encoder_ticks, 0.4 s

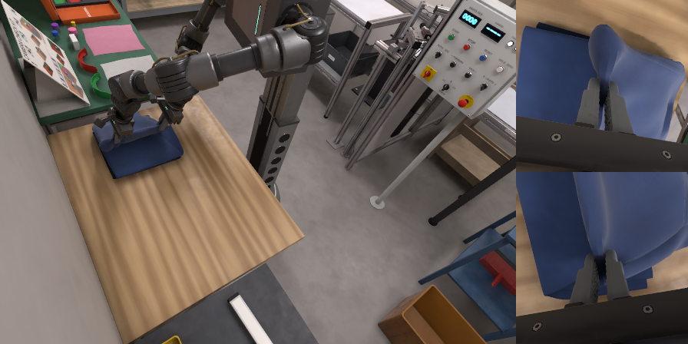R joints 24 8 -67 98 -5 -96 -119, 444 -15 121, 43 -10 -90, 14 -97 18, 11. L joints 76 -3 -121 58 -42 -8 -15, 618 7 123, 29 -14 -95, 14 -97 19, 8. Torso joints 939. Base. Camera 618 882 1048, -39 -47 -79, -88 43 18
2326,2134,1286,3160,1986,958,689,11,2917,2016,666,2712,1567,1953,1877,8,939,0,0,2048

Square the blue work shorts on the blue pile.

2337,2105,1246,3102,1991,987,724,8,2900,2039,654,2719,1586,1942,1861,5,939,0,0,2048
